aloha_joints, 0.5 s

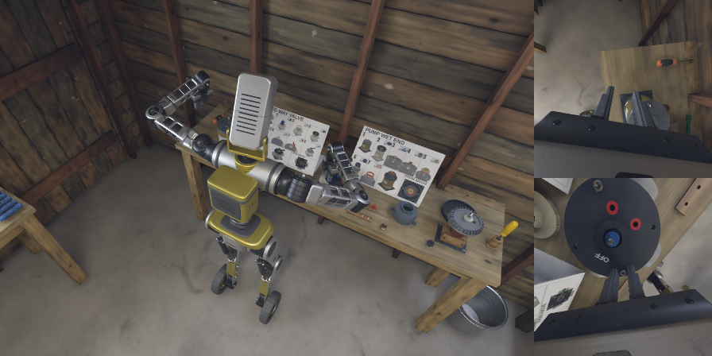R joints 50 45 -55 102 -115 100 90, 438 -233 113, -1 0 -100, -70 -71 1, 17. L joints 121 87 -105 103 -107 103 83, 380 531 313, 12 36 -93, 95 -32 0, 32. Torso joints 463. Base. Camera -701 -493 1352, 58 32 -75, 50 -86 2
[2.111, 1.514, -1.836, 1.800, -1.874, 1.800, 1.444, 0.29, 0.873, 0.793, -0.952, 1.774, -2.016, 1.740, 1.568, 0.15, 0.463, 0.000, 0.000, 0.000]

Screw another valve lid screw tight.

[2.111, 1.514, -1.836, 1.800, -1.874, 1.800, 1.444, 0.29, 0.965, 0.833, -1.083, 1.773, -1.953, 1.669, 0.454, 0.15, 0.463, 0.000, 0.000, 0.000]
